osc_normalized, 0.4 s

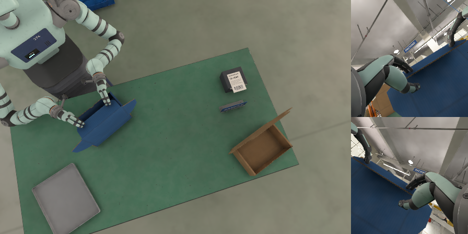R 529 -73 214, 79 35 -51, 54 1 84, 38, tips 13 15 105, 18 62 106, 4 69 104. L 527 77 215, 79 -33 -52, -55 0 -83, 38, tips 13 -16 104, 18 -63 105, 3 -70 104. Base. Camera 999 100 1259, -18 17 -97, 67 74 0

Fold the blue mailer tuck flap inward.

[-0.120, -0.017, 0.286, 0.001, -0.020, -0.001, 0.14, 0.000, 0.000, 0.000, 0.000, 0.000, 0.000, -0.005, -0.022, 0.001, -0.119, 0.014, 0.291, 0.006, -0.029, -0.001, 0.15, 0.000, 0.000, 0.000, 0.000, 0.000, 0.000, 0.001, 0.029, 0.008, 0.000, 0.000, 0.000]
